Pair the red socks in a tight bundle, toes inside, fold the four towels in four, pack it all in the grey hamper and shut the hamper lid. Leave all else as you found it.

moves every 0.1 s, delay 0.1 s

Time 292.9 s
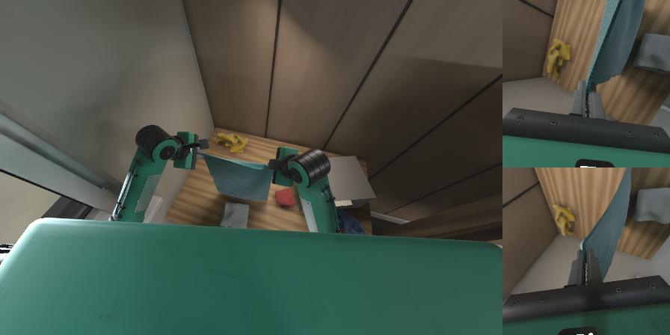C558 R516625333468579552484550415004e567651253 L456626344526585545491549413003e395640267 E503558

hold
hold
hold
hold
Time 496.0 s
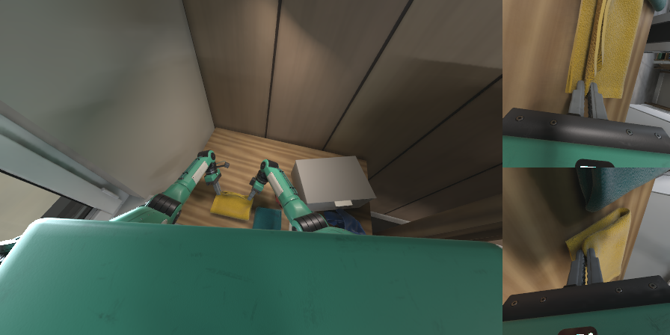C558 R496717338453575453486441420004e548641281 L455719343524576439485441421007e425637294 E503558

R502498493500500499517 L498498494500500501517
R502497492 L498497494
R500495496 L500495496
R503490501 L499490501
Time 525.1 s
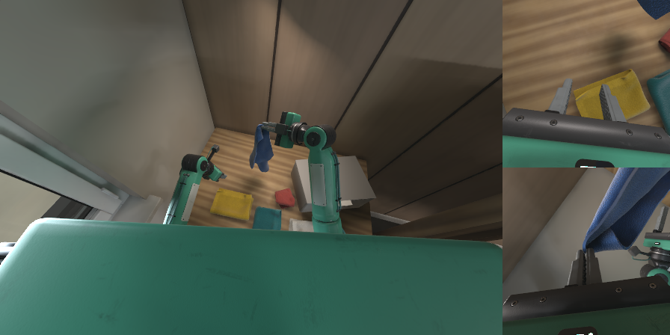C558 R510610369430537561480571433002e564649265 L464679354528589536574503433043e427652249 E503558

L519494494514486497504e531501464
L520494494513486496500
L520495494513486496500
L520496493513486496500
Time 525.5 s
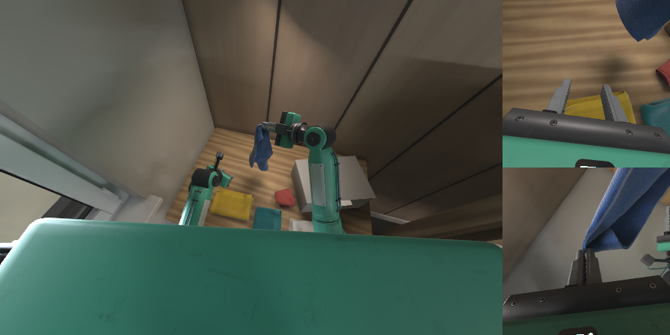C558 R510610369430537561480571433002e564649265 L472677353523579557587510451047e438652234 E503558

L519495493513487497500
L513496495508492498500e511496484
Le482502501
L499500500501500500500e466505511
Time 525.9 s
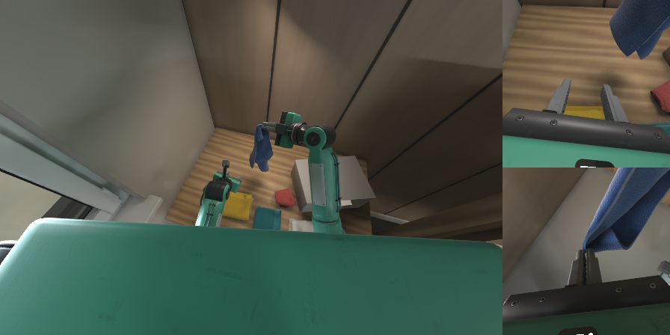C558 R510610370430537561480571433002e563649266 L478675351516569570593513466047e449650223 E503558

Le465504513
L500499499501500500503e469502512
L508498497505495499500e495499498
L515497494509490497500e524496482
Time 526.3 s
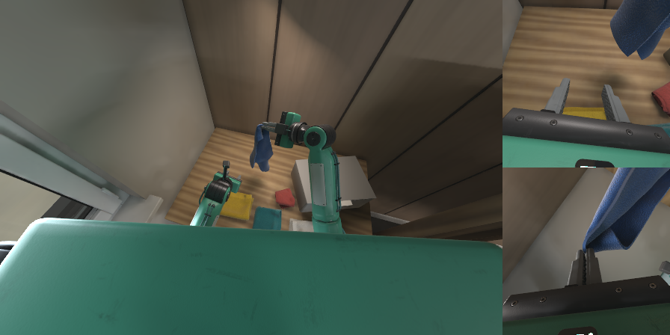C558 R511610369430537561480571433002e564649265 L479675351515568572593514467050e437651226 E503558

R501499498500499500500 L515497494507492497500e521497485
Le497500500
Le480503511
R498500500 L502500499503497499500e493501503
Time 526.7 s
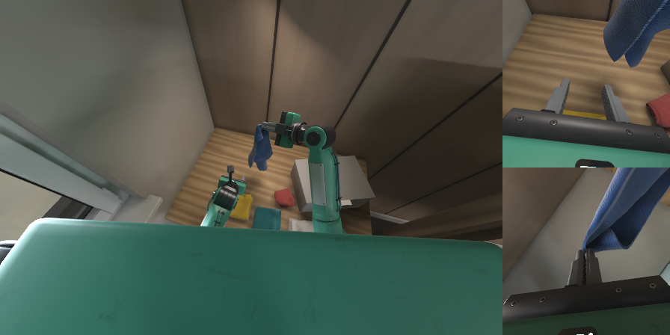C558 R510610370429537560480571433002e563649266 L483674350510562578596514477050e440651223 E503558

L510499497508491498500
L515497494509490498500e532494482
L511497495e509498495
Le486503508
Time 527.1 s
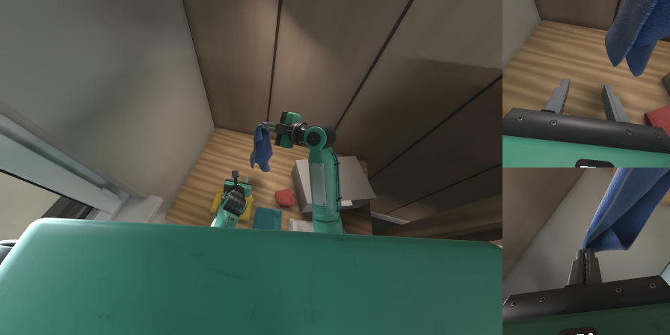C558 R510610369429537560480571433002e564649266 L487674349503555584598513487050e446650219 E503558

L500500500502499499503e485503509
L506500499506494498500e512498495
L513498497509490497500e534494486
L513497495507493498500e522496492
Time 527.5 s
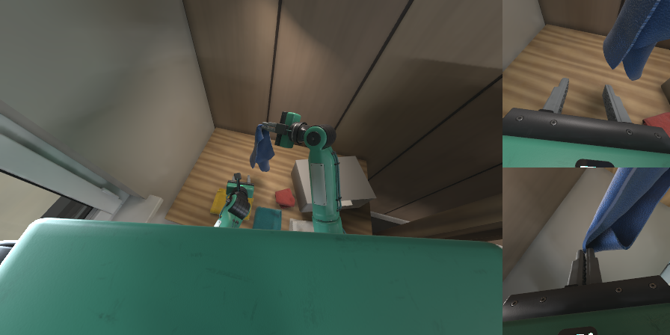C558 R511610369429537560480571432002e565649265 L490674348499550587599512494053e445650219 E503558

L507498496e495502505
L500499499501499500500e481505514
L502500501504495499500e498502508
L511500500509490498503
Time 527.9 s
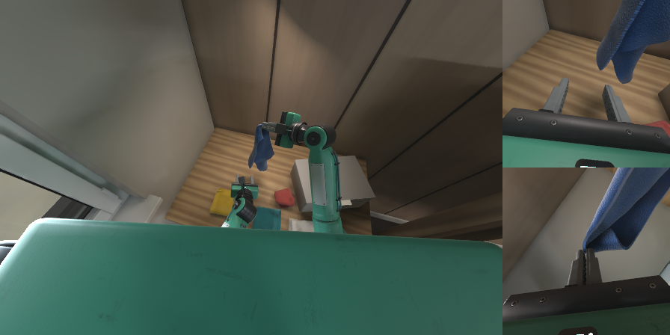C558 R510610370429537560480571433002e564649266 L491673348495545589599511500053e446650220 E503558

L521499498512487497500e532496500
L523498498512487496500e520500512
L516497499509491497500e500505522
L506498500505496498500e483507525
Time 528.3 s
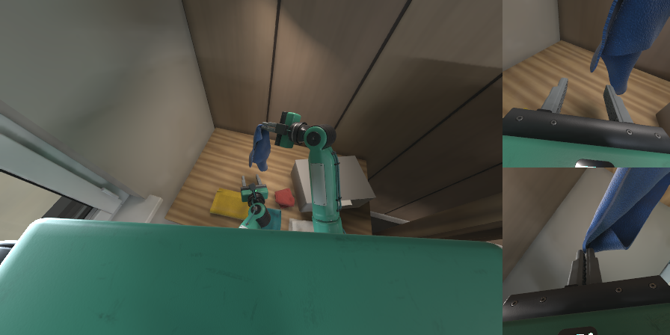C558 R510610370429537560480571433002e563649266 L499673348481531593598506518056e454649221 E503558

Le474507526
L497500500500500500500e472506527
L502499500501498500500e483505526
L510499500506493498500e506502522
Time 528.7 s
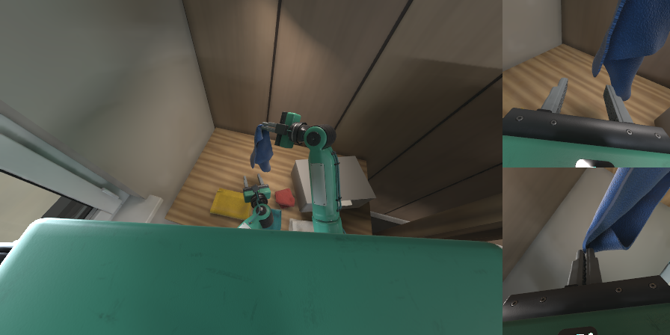C558 R511610369429537560480571433002e564649265 L500673348479529594598504520056e446652231 E503558

L515499500509490497500
L512499500
L504499499502498500500
hold
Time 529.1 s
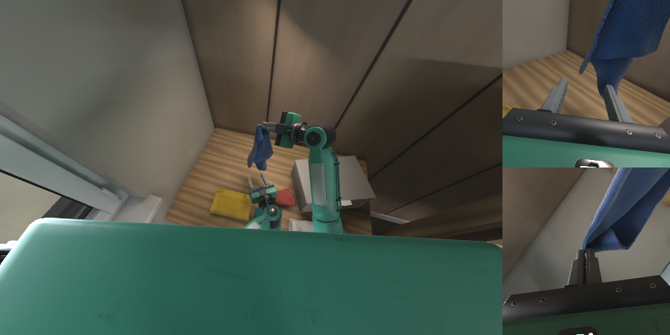C558 R510610369429537560480571433002e563649265 L504673349471521593595500530056e449652237 E503558

hold
hold
hold
L499500500
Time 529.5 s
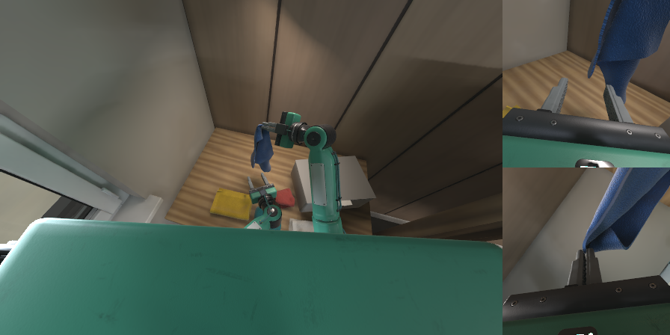C558 R510610369429537560480571433002e564649266 L504673349471521593595500530056e450652238 E503558

hold
L498499500
hold
hold
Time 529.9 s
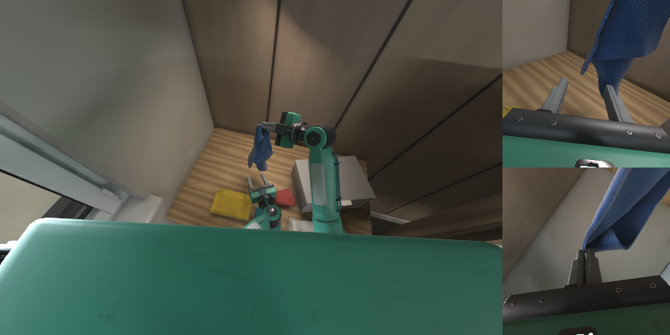C558 R510610369429537560480571433002e564649265 L504673349471521593595500530056e450652238 E503558

hold
hold
hold
hold
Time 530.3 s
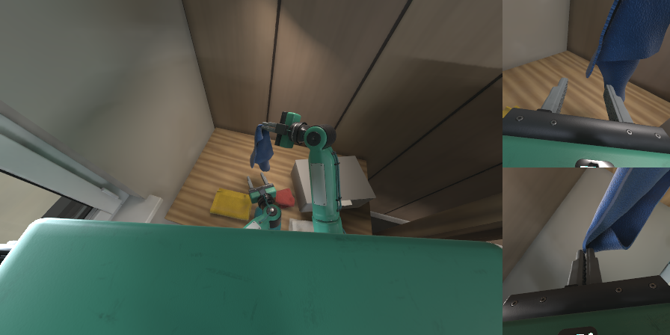C558 R510610369429537560480571433002e564649265 L504673349471521593595500530056e449652238 E503558

hold
hold
hold
hold
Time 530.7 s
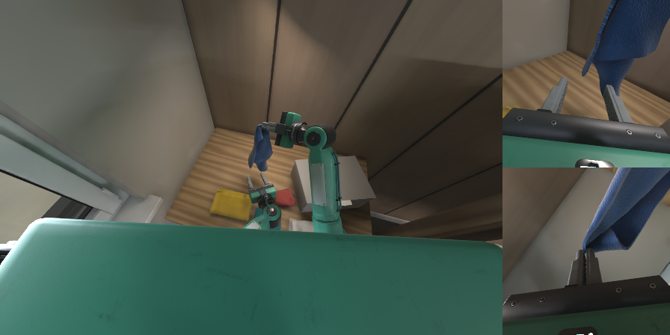C558 R510610369429537560480571433002e564649265 L504673349471521593595500530056e449652238 E503558

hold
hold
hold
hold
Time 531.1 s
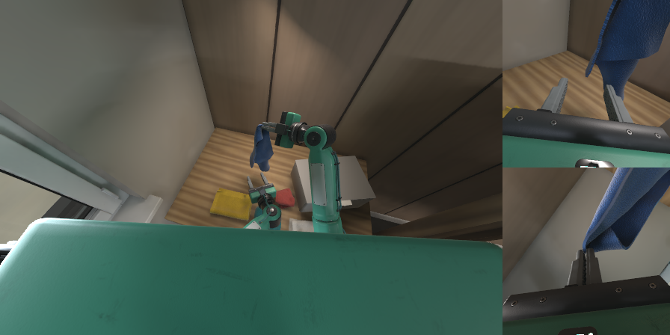C558 R510610369429537560480571433002e564649265 L504673349471521593595500530056e449652238 E503558

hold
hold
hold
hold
